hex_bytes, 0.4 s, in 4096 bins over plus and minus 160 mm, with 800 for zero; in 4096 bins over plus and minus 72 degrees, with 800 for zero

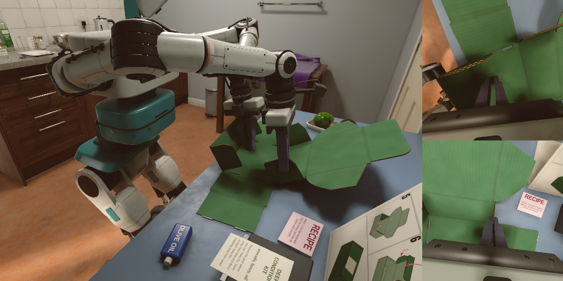R 196 364 534, 18 98 -9, -41 -1 -91, 3. L 139 421 733, 21 96 -16, 77 -27 -58, 11. Base. Camera 438, 0 48 88, 100 -1 0

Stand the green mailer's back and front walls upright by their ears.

6337FC7CB7FF8207FEF6F800800800800800800EAF800800800
